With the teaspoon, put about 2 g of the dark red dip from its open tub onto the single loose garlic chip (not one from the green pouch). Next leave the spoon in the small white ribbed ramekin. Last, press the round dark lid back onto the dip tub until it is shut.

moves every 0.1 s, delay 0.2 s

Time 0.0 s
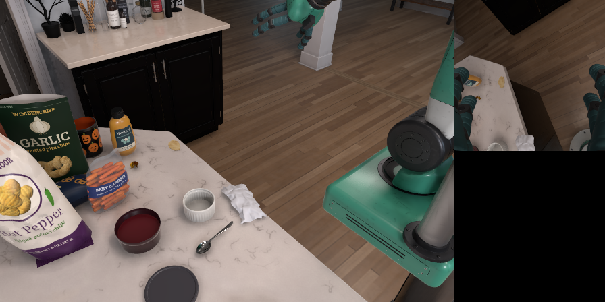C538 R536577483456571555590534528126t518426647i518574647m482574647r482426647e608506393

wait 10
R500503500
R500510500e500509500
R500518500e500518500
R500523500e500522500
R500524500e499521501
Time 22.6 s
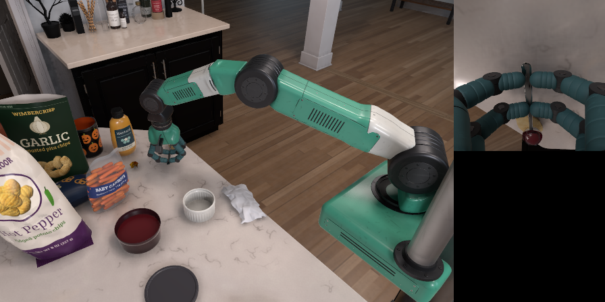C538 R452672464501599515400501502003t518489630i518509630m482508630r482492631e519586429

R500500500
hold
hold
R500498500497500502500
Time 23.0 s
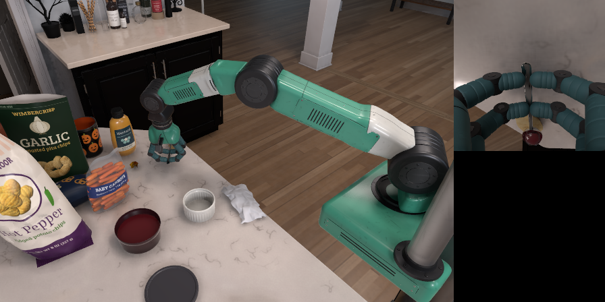C538 R452672465500599515400500502003t518489630i518509630m482508630r482492631e519587429

R501496500493500504500
R502494502488500508500
R503492504484500511500
R504490505481500513500
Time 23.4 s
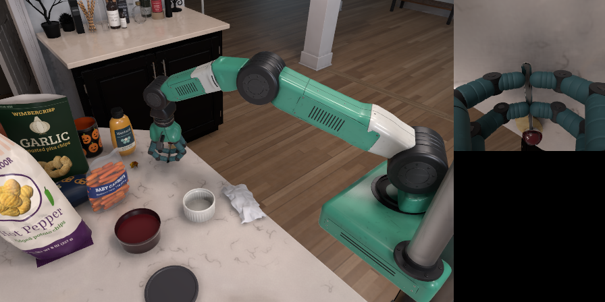C538 R452671464496600508400496502003t518489630i518509630m482508630r482492631e520585431

R505489506480500513500
R505489507481500513500
R505489507482500513500
R504489507483500512500
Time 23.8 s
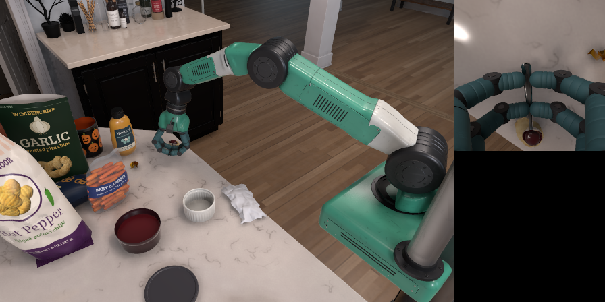C538 R453667466478596481403478506003t518489630i518509630m482508630r482492631e527580440

R505490507483499511500
R505492507485499510500
R504494506488500508500
R502496504492500505500
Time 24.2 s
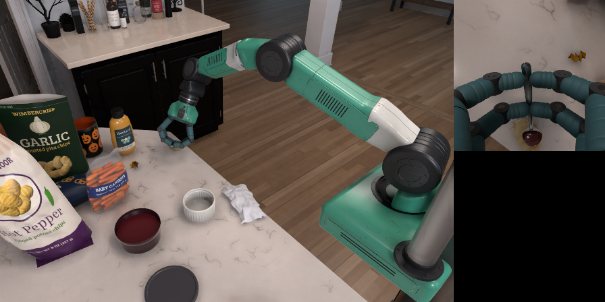C538 R455662468464584461407466512003t518489630i518508630m482507630r482493631e533581450

R501497502495500503500
R501498502497500502500
R502498502498500502500
R502498501498500502500
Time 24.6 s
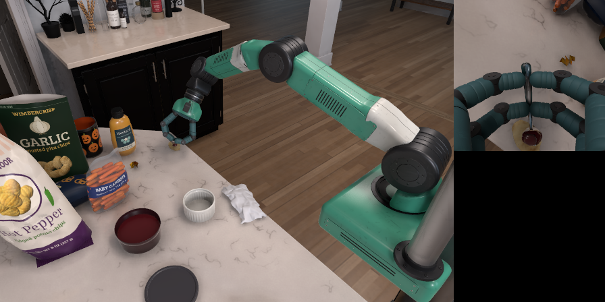C538 R456660470456575450410459517003t518489630i518508630m482507630r482493631e536584455

R501497500498500501500
R500497500498500501500
R500496501
R500495501
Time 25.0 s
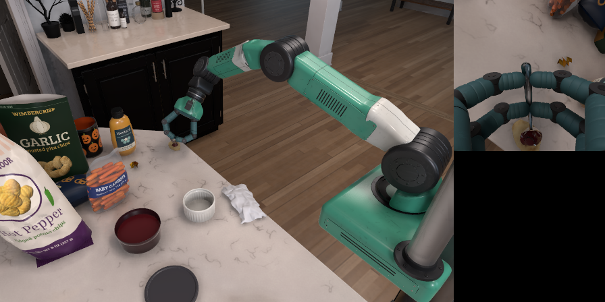C538 R456658470455572448411458518003t518489630i518508630m482507630r482493631e537584457

R500494500
R500495500
R500496500
R500497500
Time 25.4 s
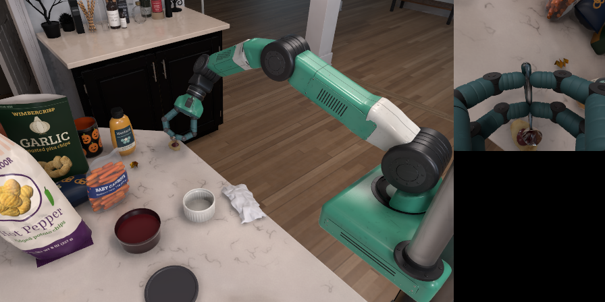C538 R456656470454571447412457519003t518489630i518508630m482507630r482493631e537583457

R500498500
hold
R500499500
hold
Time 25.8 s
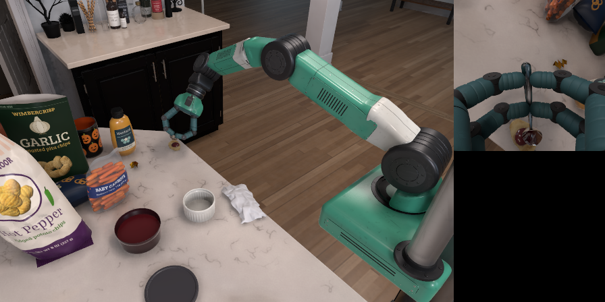C538 R456655470454571447412457519003t518489630i518508630m482507630r482493631e537583457

hold
R500496500
R499492497500501499500
R496489488499505495500
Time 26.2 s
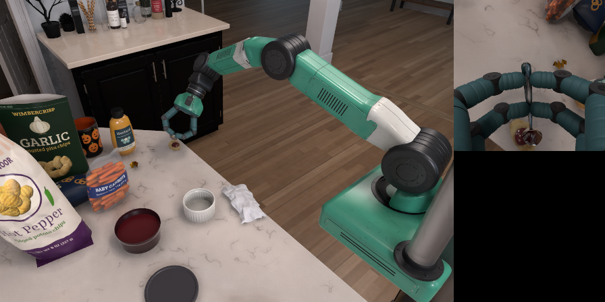C538 R456655470454571447412457519003t518489630i518508630m482507630r482493631e537583456

R493488477499509491500
R491491464499514487500
R490495453499519484500
R492497447499522483500
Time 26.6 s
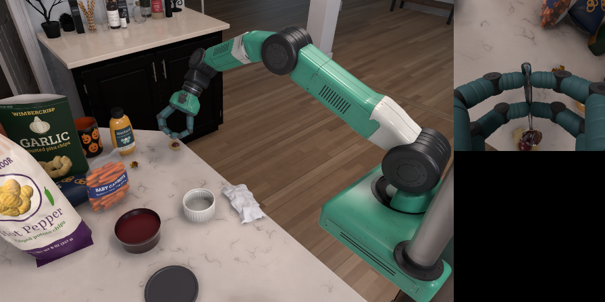C538 R454650463456575451410466528003t518489630i518508630m482507630r482493631e537577452

R496497444499523484500
R501498443500523486500
R505498443500524487500
R510499443500524489500
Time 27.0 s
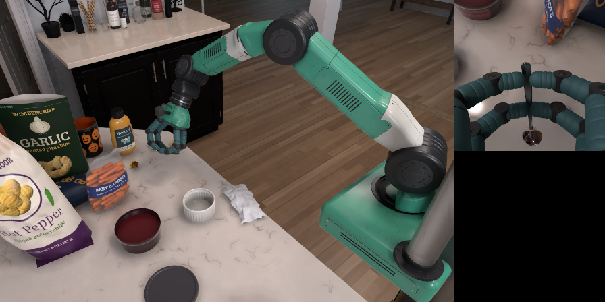C538 R452650440461584463419488557003t518489630i518508630m482507630r482493631e535563435

R514499445501523491500
R517498449500522494500
R518498453500521496500
R515499466500515497500
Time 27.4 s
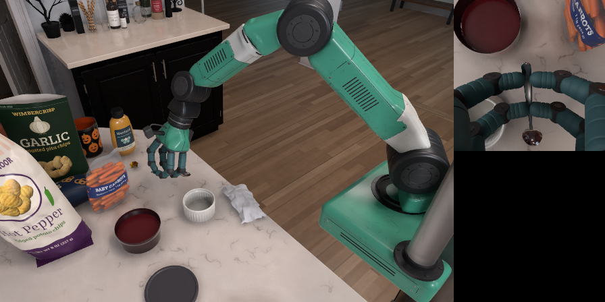C538 R456649416464590477443498582003t518489630i518508630m482507630r482493631e538550417

R510499479499509498500
R504500491499505499500
hold
hold
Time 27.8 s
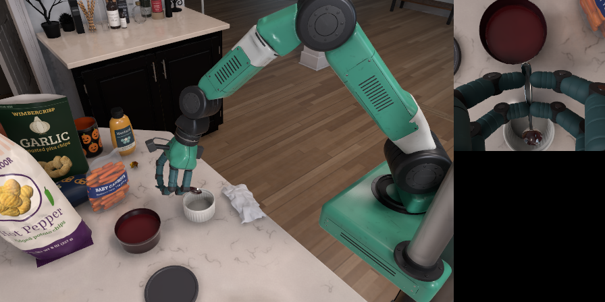C538 R462649404463591484460500592003t518489630i518508630m482507630r482493631e543544406

R500500500
R500500501500501500500
R500500503500505500500
R499500507500511500500
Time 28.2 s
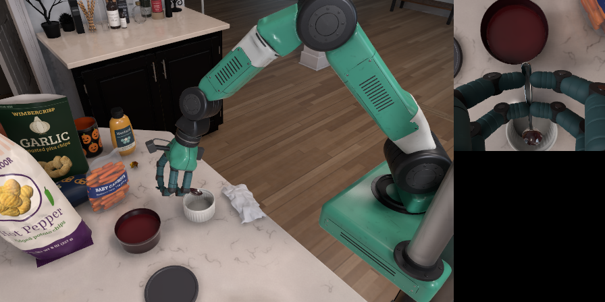C538 R462649403463591484461500592003t518489630i518508630m482507630r482493631e543543405

R499500510500516500500
R499499512500520500500
R499499512500521500500
R498500511500520500500
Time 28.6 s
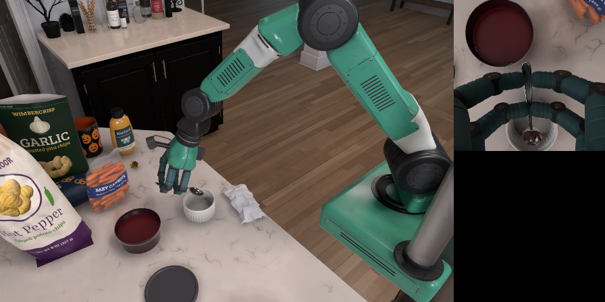C538 R462649407460591491479500598003t518489630i518508630m482507630r482493631e544543405

R498501511501519500500
R499502510501517500500
R501508506500512500500
R504516504500508500500
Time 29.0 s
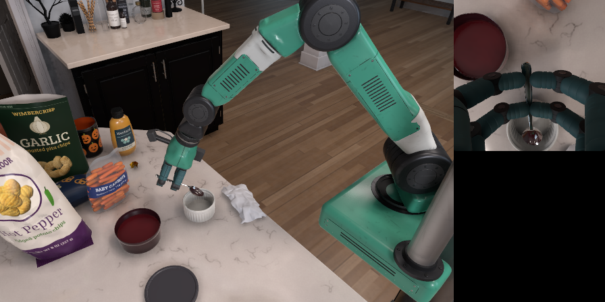C538 R461649412460591504508500600003t518489630i518508630m482507630r482493631e544543403

R506522501500504500500
R507524499
R506521499
R504516500
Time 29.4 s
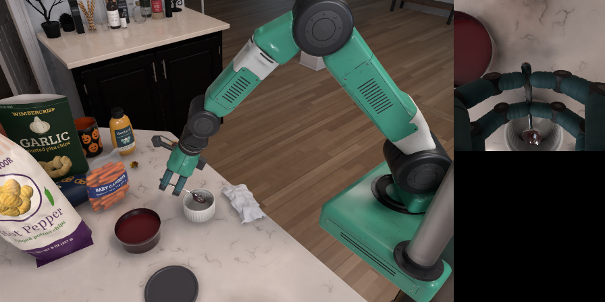C538 R463656413460591507518500598003t518489630i518508630m482507630r482493631e541545403

R502511500
R501506500
R501503500
hold
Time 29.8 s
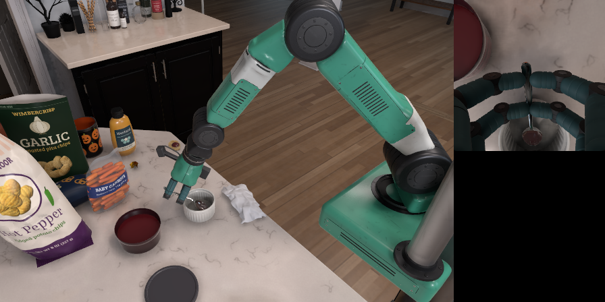C538 R464663413460591507518500598003t518489630i518508630m482507630r482493631e538548403

hold
hold
Ri500498498m500497498r500502499
Rt500501500i500499500m500499500r500501500
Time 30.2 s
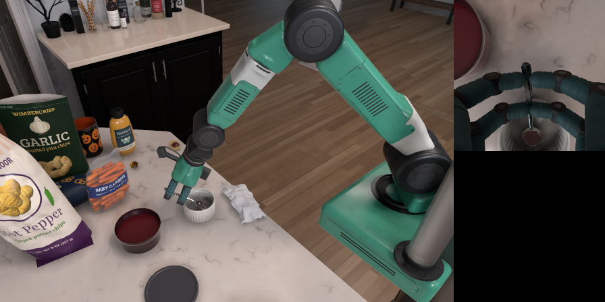C538 R464663413460591507518500598003t518489630i518508630m482508630r482493631e538548403

Rt500499500i500501500m500501500r500499500
Rt500496500i500503500m500503500r500497500
Rt500494500i500506500m500506500r500494500
Rt500496500i500506500m500508500r500491500
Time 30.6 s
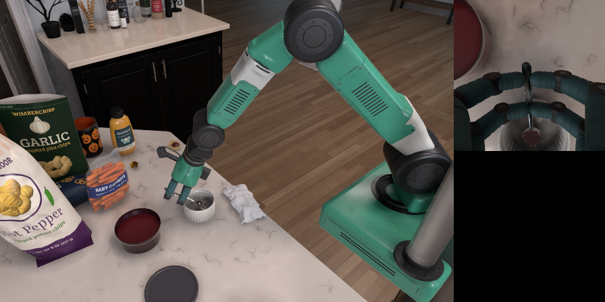C538 R464663413460591507518500598004t518489630i518509630m482508631r482492631e538548403

Rm500506500r500494500
hold
Ri500502500
hold
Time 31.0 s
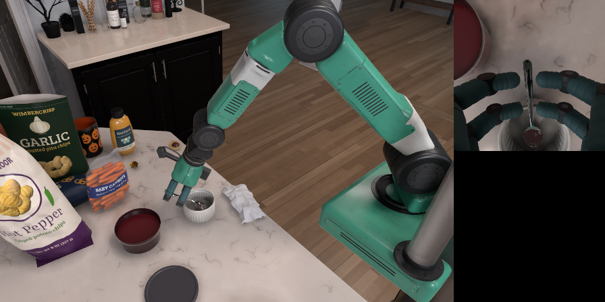C538 R464663413460591507518500598015t518484630i518515630m482515630r482484631e538548403

hold
hold
R500495500t500488502i500512500m500512500r500488500
R500489500t500482505i500524511m500524511r500476511
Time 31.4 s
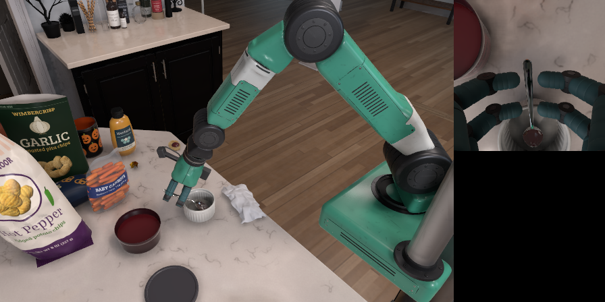C538 R464663413460591507518500598016t518484630i518516630m482516630r482484631e538548403

R500482499t500476513i500529515m500530515r500470515
R500476497500499500500t500469514i500536514m500536514r500464514
R502476488500496501500t500463511i500534508m500534507r500466507
R504480477500492502500t500473505i500524503r500476502
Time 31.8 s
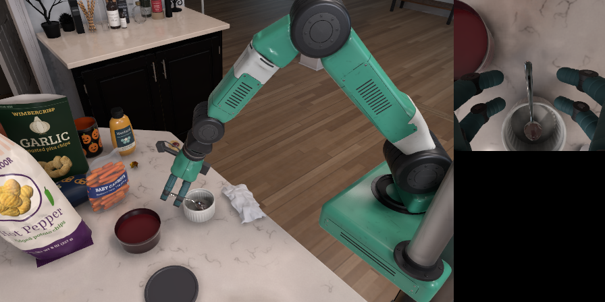C538 R464657413460591507518500598063t518463640i518541643m482541643r482459643e541546403

R503486465501489505500t500482500i500515499m500515499r500485499
R499490456501487510500t500492499i500506499
R496492451500488515500
R494493450499489519500
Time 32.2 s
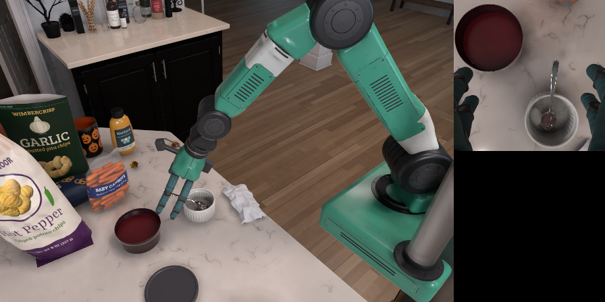C538 R465649401454589503505500600126t518429647i518572647m482571647r482428647e547540399

R498497449499489519500m500501500
R503504447498489517500
R509511449497490514500
R515515453497490513500
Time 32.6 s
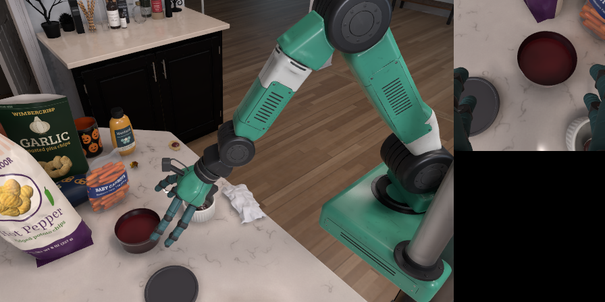C538 R463647379433573492488499599126t518426647i518574647m482574646r482427647e549539390

R519518459497490511500
R520518465498491508500
R516514475498494506500
R511508485498496504500
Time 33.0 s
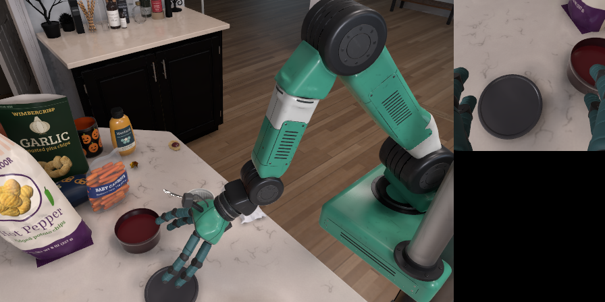C538 R470653359423560479474500597126t518426647i518574647m482574646r482427647e544544380

R506504493
hold
hold
hold
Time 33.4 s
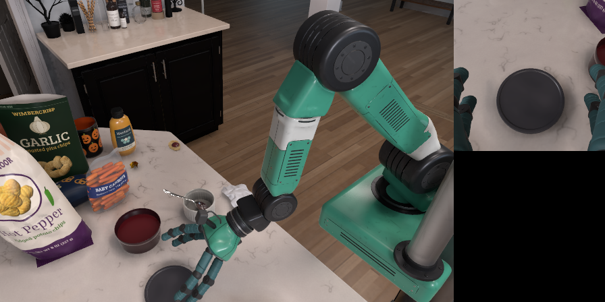C538 R474656353421556474469500595126t518426647i518574647m482574646r482427647e541548375

R497505500
R493510498
R488517497
R485521496
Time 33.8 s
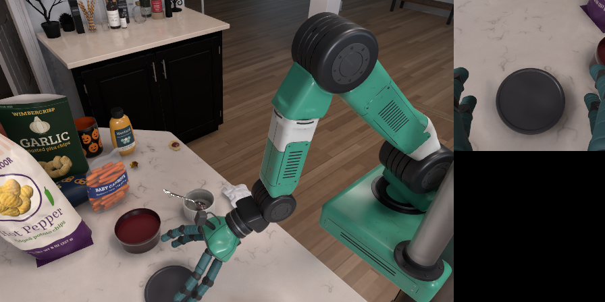C538 R474657353421556474469500595126t518426647i518574647m482574646r482427647e540549375

R487521497
R491518498
R496514499
R499512499
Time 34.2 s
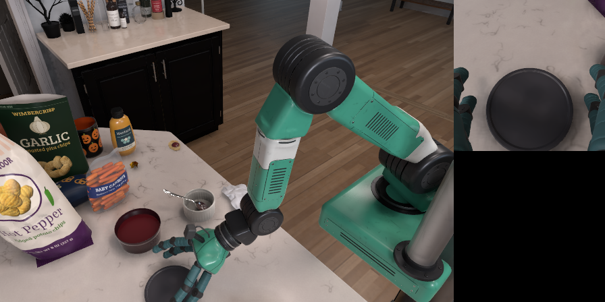C538 R468666352421556474469500595126t518426647i518574647m482574646r482427647e534556373

R500509500
R500506500
hold
hold
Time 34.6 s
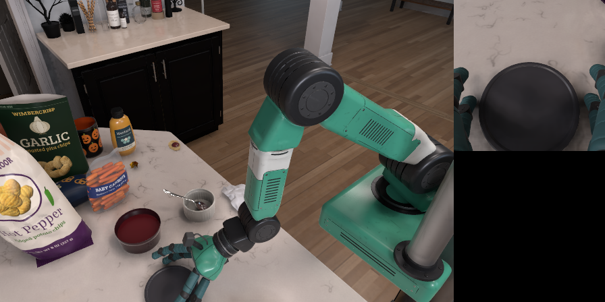C538 R467671352421556474469500595126t518426647i518574647m482574646r482427647e530561372

Rt500506500i500494500m500493500r500506500
Rt500508501i500496501m500496501r500503501
Rt500505502i500492503m500491503r500509503
Rt500508502i500487503m500484504r500516504
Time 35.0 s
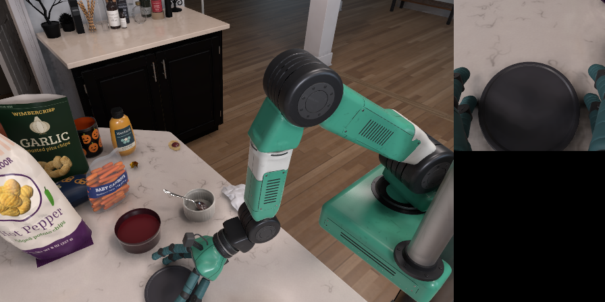C538 R467671352421556474469500595125t518429647i518571647m482572646r482428646e530562372

Rt500509502i500483503m500480504r500520504
Ri500486502
Rt500504501
Rt500502500m500485503
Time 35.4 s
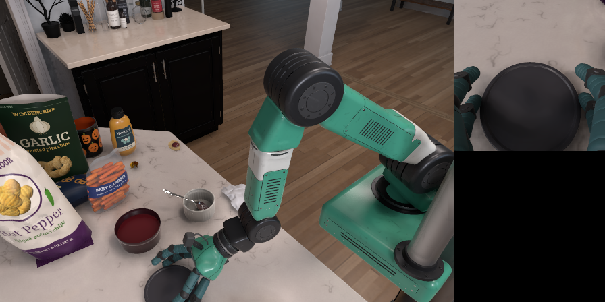C538 R467671352421556474469500595101t518439649i518556650m482567648r482433648e530561372

hold
hold
hold
hold
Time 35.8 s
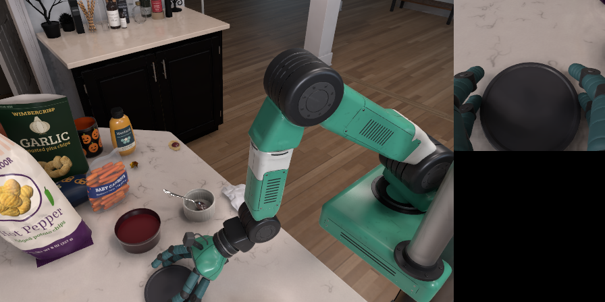C538 R467671352421556474469500595093t518442650i518552651m482567648r482433648e530561372

hold
hold
hold
hold
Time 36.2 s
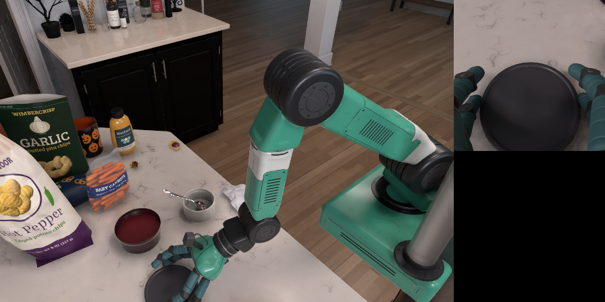C538 R467671352421556474469500595093t518442650i518552651m482567648r482433648e530561372

hold
hold
hold
hold
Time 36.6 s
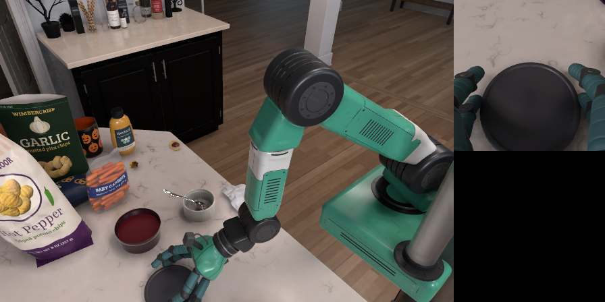C538 R467671352421556474469500595093t518442650i518552651m482567648r482433648e530561372

hold
hold
hold
hold
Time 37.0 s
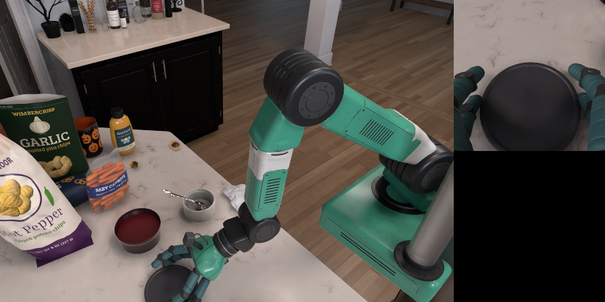C538 R467671352421556474469500595093t518442650i518552651m482567648r482433648e530561372

hold
hold
hold
hold
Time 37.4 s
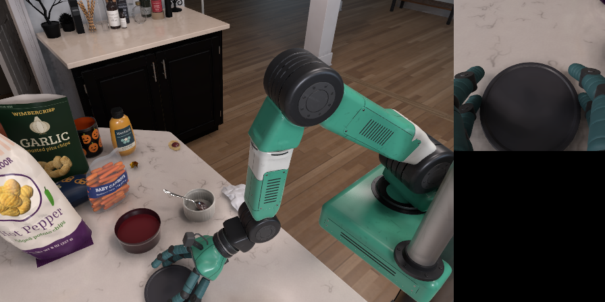C538 R467671352421556474469500595093t518442650i518552651m482567648r482433648e530561372

hold
hold
hold
hold
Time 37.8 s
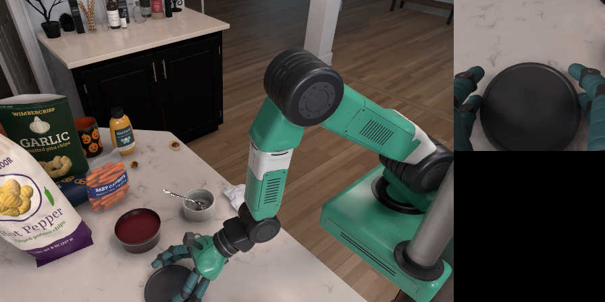C538 R467671352421556474469500595093t518442650i518552651m482567648r482433648e530561372

hold
hold
hold
hold
